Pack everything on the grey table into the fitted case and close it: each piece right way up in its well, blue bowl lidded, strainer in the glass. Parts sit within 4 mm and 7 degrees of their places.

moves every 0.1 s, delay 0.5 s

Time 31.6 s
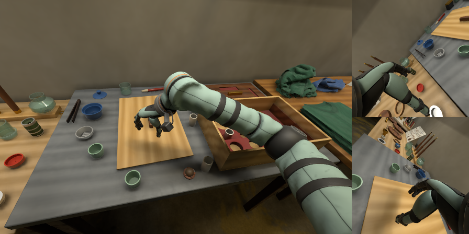C543 R478593330500600499410501543059t512504605i518575605m503575605e566570307 L391571295500600500524500403080t513510603i518411604m503410605e369548206 E486526

R466507493501502501500
R478505495
R490503497
hold
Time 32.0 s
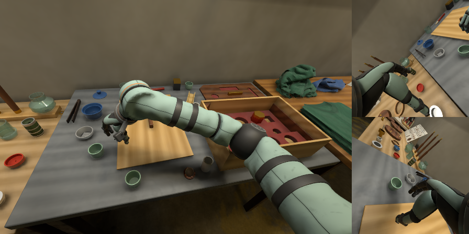C543 R451599325500600499411501546059t512504605i518575605m503575605e543571305 L391571295500600500524500403080t513510603i518411604m503410605e370548206 E486526

hold
hold
hold
hold
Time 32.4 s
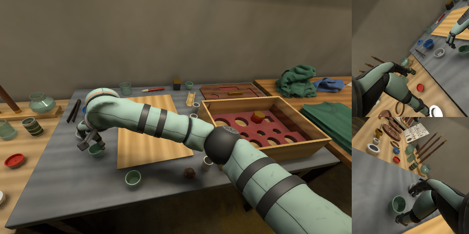C543 R440602323500600500412500548059t512504605i518575605m503575605e533571302 L391571295500600500524500403080t513510603i518411604m503410605e370548206 E486526

R502498499
hold
hold
hold
R502508499t500501500i500499500
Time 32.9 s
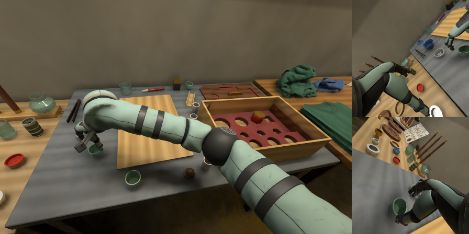C543 R440602323500600500412500548059t512504605i518575605m503575605e533571302 L391571295500600500524500403080t513510603i518411604m503410605e370548206 E486526

R502516498500500499500t500504500i500496500m500498500
R502517498t500502500i500497500
R501514499t500502500m500499500
R501508499t500506500i500496500m500497500
Rt500504500i500495500m500495500
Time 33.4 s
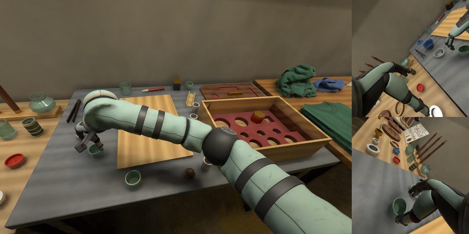C543 R440604323500600500412500548058t512504605i518575605m503575605e534572302 L391571295500600500524500403080t513510603i518411604m503410605e370548206 E486526

Rt500504500i500495500m500495500
Rt500504500i500495500m500495500
Rt500504500i500495500m500495500
Rt500504500i500495500m500495500
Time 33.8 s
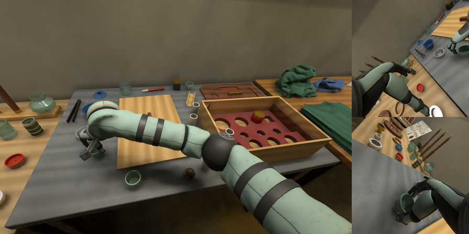C543 R440610322501600500412501548050t513509605i518570605m503572605e534575301 L391571295500600500524500403080t513510603i518411604m503410605e370548206 E486526

Rt500499500i500501500m500495500
Rm500498500
Rt500506499i500496499
Rt501513498i500492499m500498499
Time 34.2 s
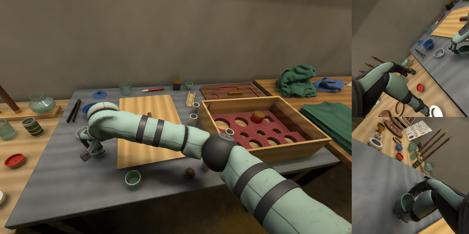C543 R440610322501600500412501548042t513512605i518565605m503566605e534575301 L391571295500600500524500403080t513510603i518411604m503410605e370548206 E486526

Rt501516498i500490499m500497499
R502497499t501514498m500496499
R504490499t501514498i499490499m500494499
R508482500
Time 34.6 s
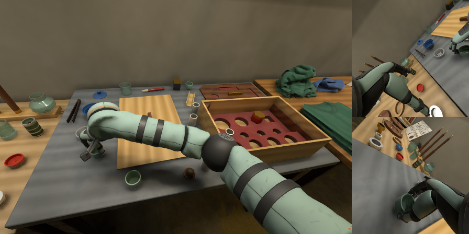C543 R440610322501600500412501548040t513512604i518564605m503564605e534575301 L391571295500600500524500403080t513510603i518411604m503410605e370548206 E486526

R520479501
R533479500
R545481501
R553482503
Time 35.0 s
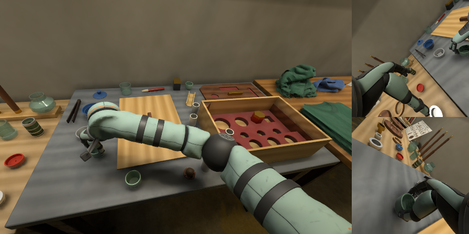C543 R441609322501600500412501548038t513513604i518564605m503564605e534575301 L391571295500600500524500403080t513510603i518411604m503410605e370548206 E486526

R556483503
R557483502
R556483502e549496498
R556484502
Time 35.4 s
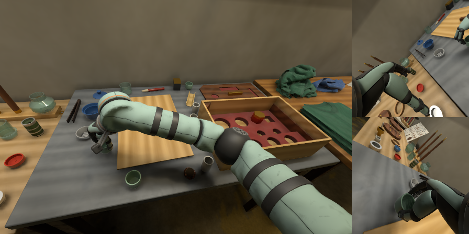C543 R454600323500600500412500548038t513513604i517564606m503564605e547573306 L391571295500600500524500403080t513510603i518411604m503410605e370548206 E486526

R557484502
R557483503
R557483503
R557484502
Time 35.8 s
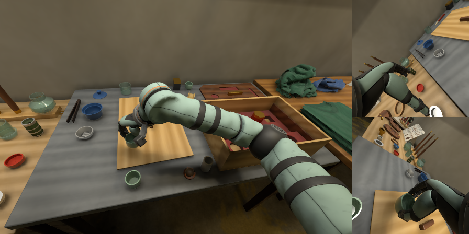C543 R478593324500600501412499548038t513513604i517564606m503564605e570571306 L391571295500600500524500403080t513510603i518411604m503410605e369548206 E486526

R557484502e544488476
R557483502
R557484503
R556485503t500514498m501495499
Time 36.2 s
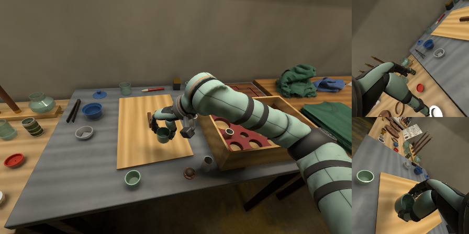C543 R503586326500600500412500548038t513513604i517564606m503564605e592565301 L391571295500600500524500403080t513510603i518411604m503410605e369548206 E486526

R557490502
R556496502e528485463
R550506502e521493468
R543517502
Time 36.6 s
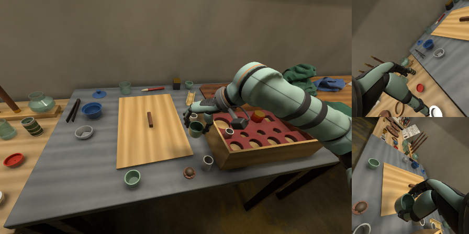C543 R527579327500600500412500548038t513513604i517564606m503564605e612558287 L391570295500600500524500403080t513510603i518411604m503410605e369548206 E486526

R534528501
R526534500 L500498499
R517530499
R508521499
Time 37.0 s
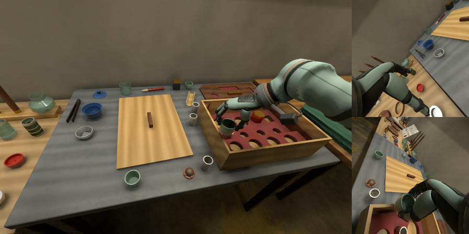C543 R551579328499600500412499548038t512513604i517564606m503564605e625551271 L391570295500600500524500403080t513510603i518411604m503410605e369548206 E486526

R503510499
hold
R500499498
hold
